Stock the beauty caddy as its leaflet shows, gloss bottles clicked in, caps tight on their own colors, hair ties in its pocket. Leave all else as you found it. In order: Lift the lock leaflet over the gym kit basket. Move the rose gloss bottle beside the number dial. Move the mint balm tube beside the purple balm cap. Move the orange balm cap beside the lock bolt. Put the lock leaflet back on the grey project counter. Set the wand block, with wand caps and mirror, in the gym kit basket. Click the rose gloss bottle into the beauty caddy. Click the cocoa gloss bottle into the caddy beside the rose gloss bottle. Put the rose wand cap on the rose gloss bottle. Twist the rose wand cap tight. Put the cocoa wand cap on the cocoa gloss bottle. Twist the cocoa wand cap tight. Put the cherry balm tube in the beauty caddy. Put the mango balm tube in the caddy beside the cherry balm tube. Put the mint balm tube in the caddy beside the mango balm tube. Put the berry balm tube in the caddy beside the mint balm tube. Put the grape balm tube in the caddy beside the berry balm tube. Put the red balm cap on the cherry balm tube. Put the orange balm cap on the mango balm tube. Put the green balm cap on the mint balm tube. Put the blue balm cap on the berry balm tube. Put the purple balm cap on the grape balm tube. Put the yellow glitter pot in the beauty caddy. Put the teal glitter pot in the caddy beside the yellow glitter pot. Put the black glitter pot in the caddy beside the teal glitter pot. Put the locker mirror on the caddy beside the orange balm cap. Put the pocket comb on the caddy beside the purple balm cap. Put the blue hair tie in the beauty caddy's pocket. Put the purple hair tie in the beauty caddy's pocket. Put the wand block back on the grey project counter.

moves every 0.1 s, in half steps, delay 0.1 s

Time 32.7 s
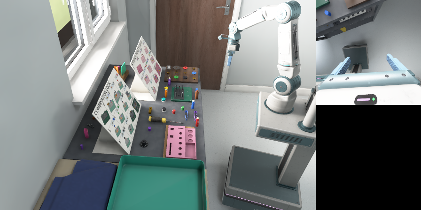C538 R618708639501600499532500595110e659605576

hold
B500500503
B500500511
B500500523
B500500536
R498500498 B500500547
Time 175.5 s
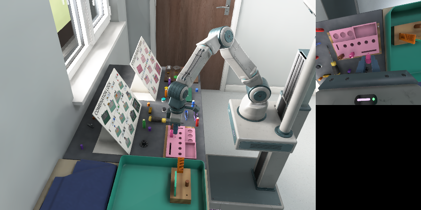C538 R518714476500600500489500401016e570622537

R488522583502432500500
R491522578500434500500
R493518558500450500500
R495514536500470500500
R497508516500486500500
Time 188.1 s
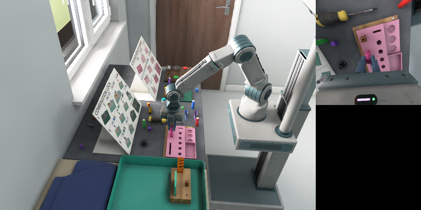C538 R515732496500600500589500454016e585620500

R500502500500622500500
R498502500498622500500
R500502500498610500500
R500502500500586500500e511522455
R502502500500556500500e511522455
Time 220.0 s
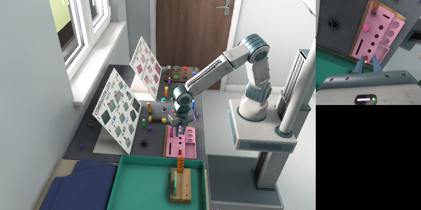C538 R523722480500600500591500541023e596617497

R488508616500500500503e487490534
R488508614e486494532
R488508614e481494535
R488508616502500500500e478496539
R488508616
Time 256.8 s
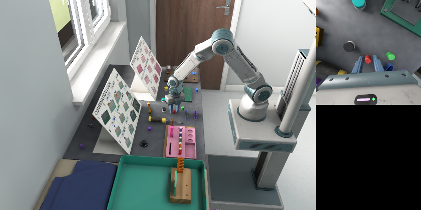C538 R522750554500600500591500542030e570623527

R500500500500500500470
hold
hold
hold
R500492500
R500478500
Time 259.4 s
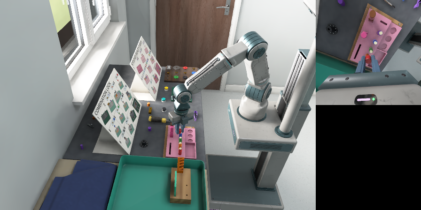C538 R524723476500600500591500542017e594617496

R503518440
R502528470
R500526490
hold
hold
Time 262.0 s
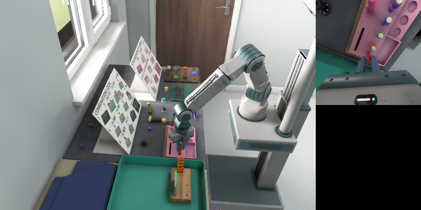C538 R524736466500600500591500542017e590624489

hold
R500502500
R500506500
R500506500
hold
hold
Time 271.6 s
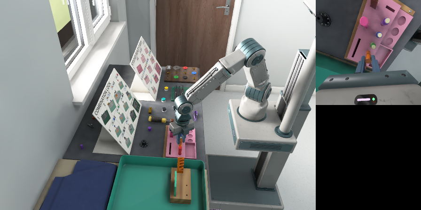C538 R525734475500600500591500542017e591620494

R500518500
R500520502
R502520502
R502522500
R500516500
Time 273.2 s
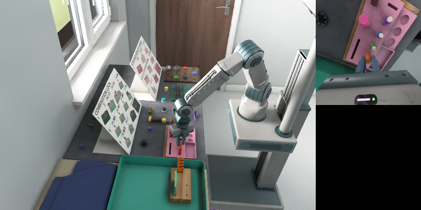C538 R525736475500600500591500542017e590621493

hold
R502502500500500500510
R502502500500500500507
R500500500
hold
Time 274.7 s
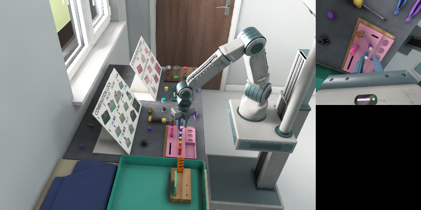C538 R528728499500600499591500542027e595613506

R514508609
R512508608502500500500
R512506608
R512506608e492496531
R514508609500500498503
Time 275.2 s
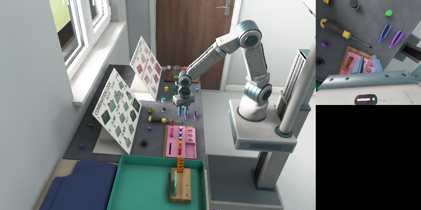C538 R531730528500600500591501542027e594610518

R514508607
R514508607502500500500
R513506602
R510506585
R507504560
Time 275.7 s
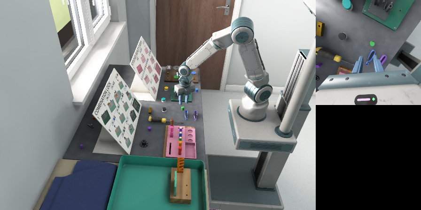C538 R535732555500600500591500542030e590610527

R504502533
R502500513
hold
hold
R500514502
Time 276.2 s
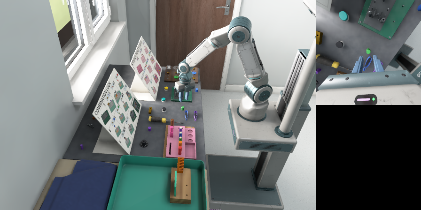C538 R536732562500600500591500542030e589610531

R500530502
R500552500
R500564500
R500560500
R500546500
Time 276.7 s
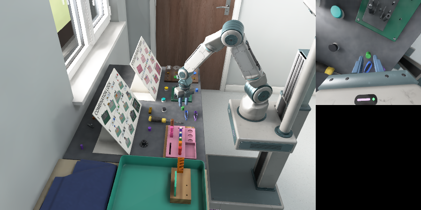C538 R536745562500600500591500542030e579616532

R502532500
R502520500
R500510500
hold
hold
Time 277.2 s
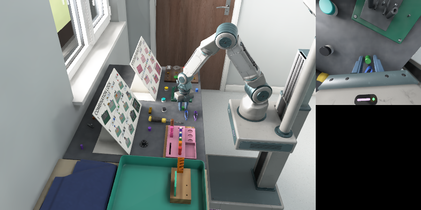C538 R536750562500600500591500542030e576618533

hold
R500500500500500500470
hold
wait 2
R500490500
R500476500
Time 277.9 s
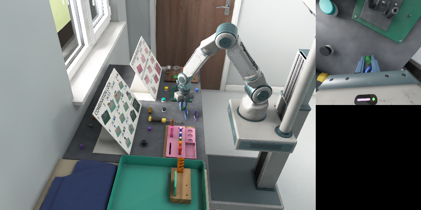C538 R536750562500600500591500542017e575618533

R500454500
R500430500
R499418485
R497422463
R492444437
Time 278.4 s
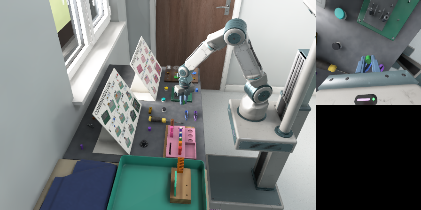C538 R536734560499600500591500542017e589610530

R488470412
R485490397
R486498391
R486500391
R486500391
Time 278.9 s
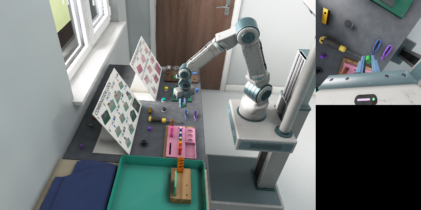C538 R532728535500600501591500542017e595609520

R486500391498500500500e503510454
R486500391
R486498391
R486498391
R488500394
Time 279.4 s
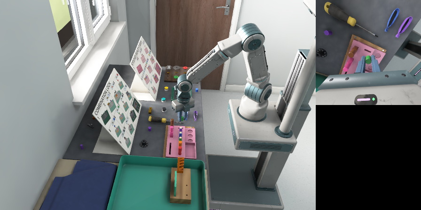C538 R529728509500600501591500542017e595611511

R487500398
R490500415
R493500442
R496500467
hold
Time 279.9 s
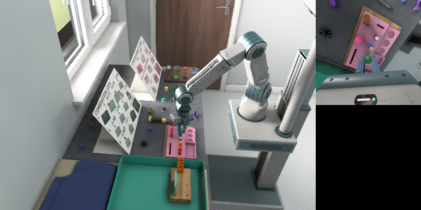C538 R526728485500600501591500542017e594616500

hold
hold
hold
R500510500
R500520500
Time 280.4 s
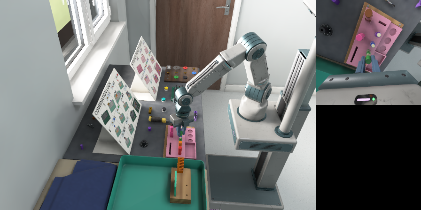C538 R526728484500600500591500542017e594616499

R500524500
R500522502
R500520502
R500518500
R500518498
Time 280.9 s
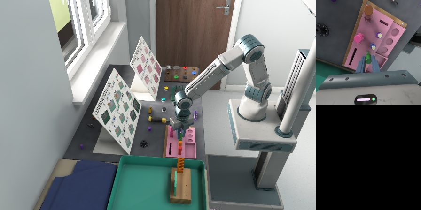C538 R526734484500600500591500542017e591618498

R502520500
R502522500
R502520500
R500514500
R500506500
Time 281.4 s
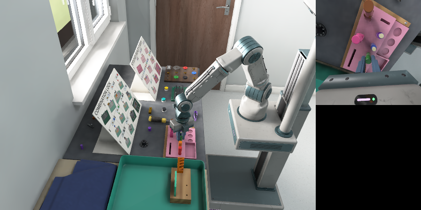C538 R526737484499600500591500542017e590619497

R500500500
R500492500
hold
hold
hold
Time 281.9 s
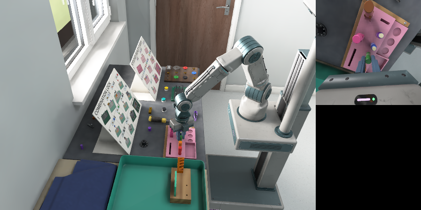C538 R526736484500600500591500542017e590619497

R500504500
R500508500
hold
R500502502
hold
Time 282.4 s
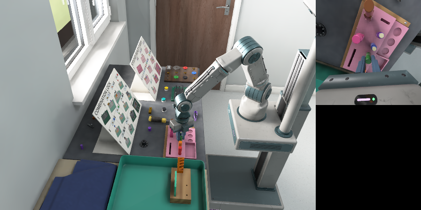C538 R526737484500600500591500542017e590619497

hold
R500502500500500500510
R500502500500500500508
R500498500
R500482502
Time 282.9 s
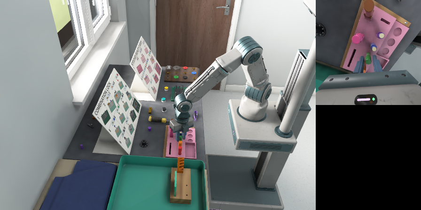C538 R526737484500600500591500542025e590619497

R501464504
R506452522
R514452543500498500500
R522472576500496500500
R528492599500494500500
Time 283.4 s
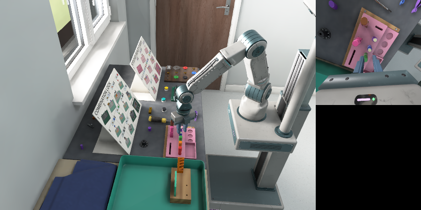C538 R528727490500600500590500543025e595614502

R531504612500494500500
R533504612500494500500
R533504612500494498500e512484543
R533506612502492498503
R531506612502492500500
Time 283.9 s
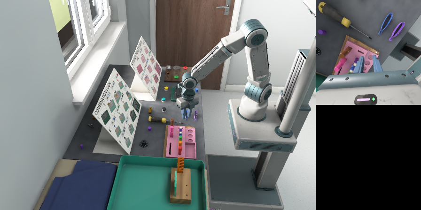C538 R536728520500600499588500548025e599608516

R533504614502494500500
R533504614500494500500
R533506612500494500500
R531506612502494500500
R531506612502494498500
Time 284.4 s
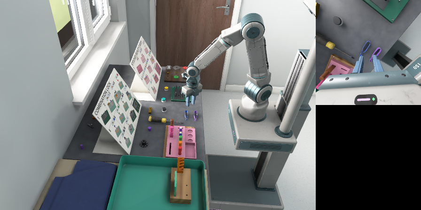C538 R545729549500600499584501554028e601606528

R533504612502494498500
R533504614502494500500
R533504612500494500500
R531506612500494498500
R531506612502492498500
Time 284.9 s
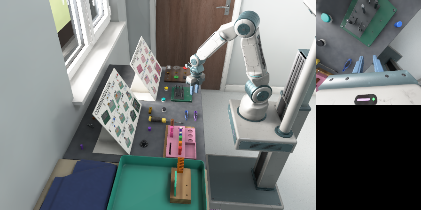C538 R554731582500600499581500559028e596607541

R533506612502494500500
R534504610502494500500
R531504604502494500503
R522504578500496500500e479516537
R515502552500496500500
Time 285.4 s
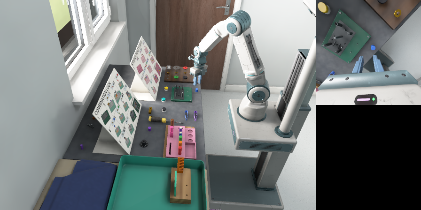C538 R562732609500600499577501563031e591611554

R508500524
R502500509
hold
hold
hold
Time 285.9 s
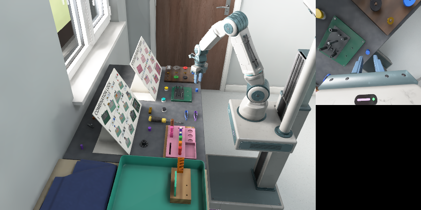C538 R563732612500600500577500564031e590612555

hold
R501512496
R502528492
R502550492
R498564498
R498562500
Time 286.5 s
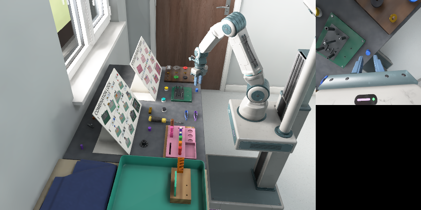C538 R563740611500600500577500564031e585616559

R500548500
R502532500
R500520500
hold
R500502498
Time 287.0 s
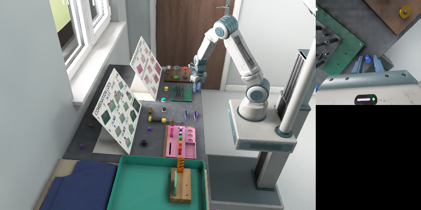C538 R563750611500600500577500564031e581619563

hold
R500500500
R500500500500500500469
hold
R500500500
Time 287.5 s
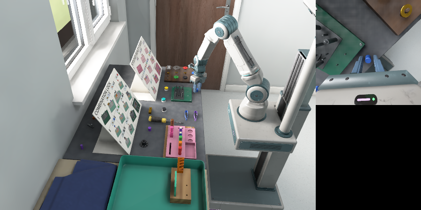C538 R563750611500600500577500564029e581619564

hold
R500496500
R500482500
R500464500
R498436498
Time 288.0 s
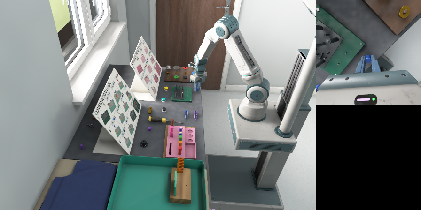C538 R563748611500600500577500564017e582619563

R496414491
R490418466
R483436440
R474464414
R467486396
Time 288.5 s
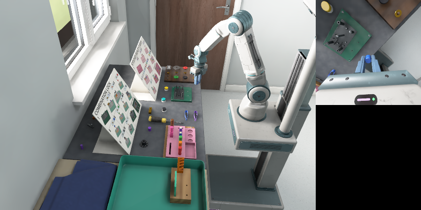C538 R560729602500600500577500564018e593609550

R465500387
R464500389
R464500389
R467500388e510494459
R467500388e508496459
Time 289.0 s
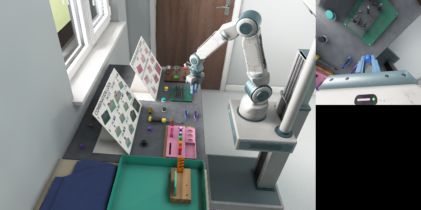C538 R551728573500600501577500564017e600606539

R464500389
R464500389
R464498389
R467498388
R466500390
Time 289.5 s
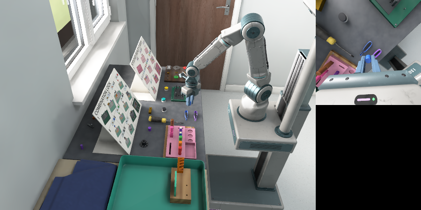C538 R542728543500600501577499564017e601606528

R466500390
R464500389
R467500388
R467500388498500500500
R466498392
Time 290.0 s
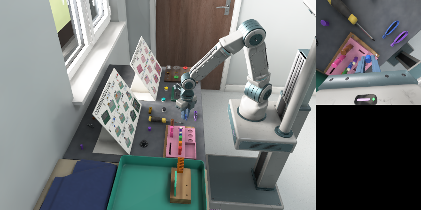C538 R533728514500600501577499564017e597609517

R468498400
R476500422
R485500450
R492500476
hold
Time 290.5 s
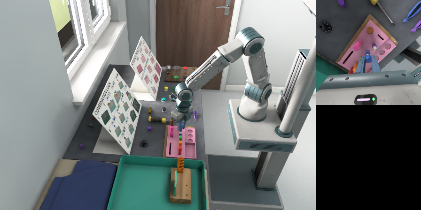C538 R527728493500600501577499564017e593613507

hold
hold
hold
R500510500
R502520500e494508489
R502524500e492510486
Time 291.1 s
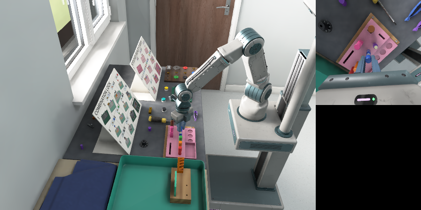C538 R527730493500600500577500564017e593614506

R502522500
R500518500
R500518500
R500520500
R502520500
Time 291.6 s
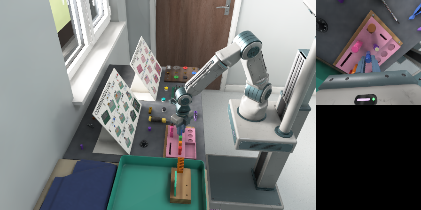C538 R527736493500600500577500564017e590616503

R500520500
R502520500
R500514500
R500506500
R500500500
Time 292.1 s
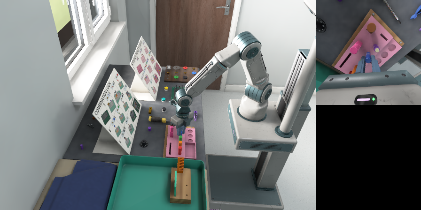C538 R527736493500600500577500564017e589617503

R500494500
R500492500
hold
hold
hold
R500504500
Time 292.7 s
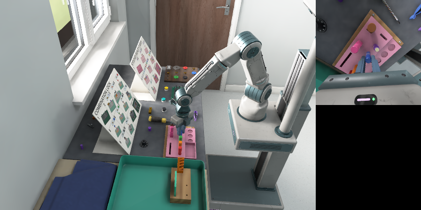C538 R527735493500600500577500564017e590616503

R500508500
hold
hold
hold
R500492500
R500482502
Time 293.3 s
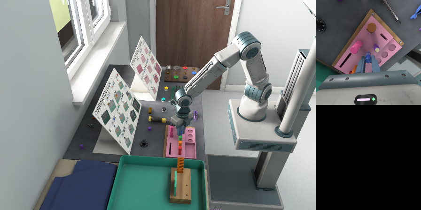C538 R527736493500600500577500564017e589617503

R500478502
R500480500
R500488500
hold
hold
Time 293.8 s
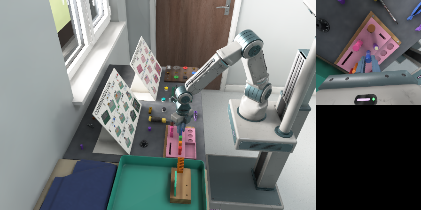C538 R527732493500600500577500564017e592615504

hold
R500504500
R500510500
R500516500
R500518500
R502520500
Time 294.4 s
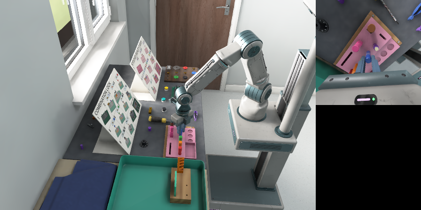C538 R527734493500600500577500564017e590616504

R502522500
R500520500
R500522500
R500516500
R500508498
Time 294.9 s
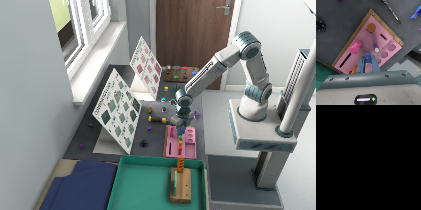C538 R527737493500600500577500564017e589617503

R500498498
R500490500
R500490500
hold
hold
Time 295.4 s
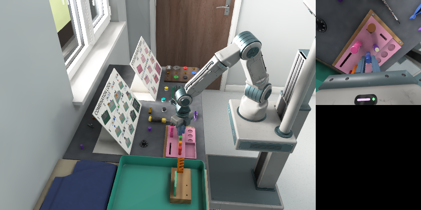C538 R527735493500600500577500564017e590616504

hold
R500504500
R500510500
hold
R500504500
hold
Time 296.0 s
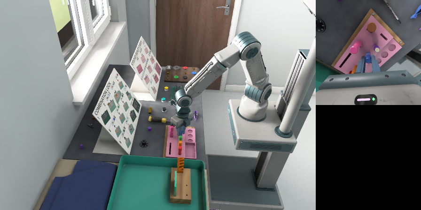C538 R527737493500600500577500564017e589617503

hold
R500502500500500500510
R500502500500500500507
hold
hold
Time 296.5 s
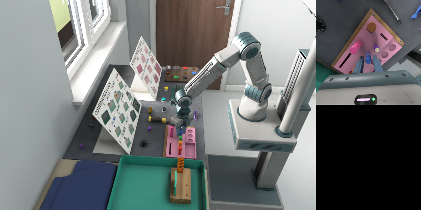C538 R527737493500600500577500564024e589617503

R500496502
R500484500
R498466502
R491442504
R479430512500500500503
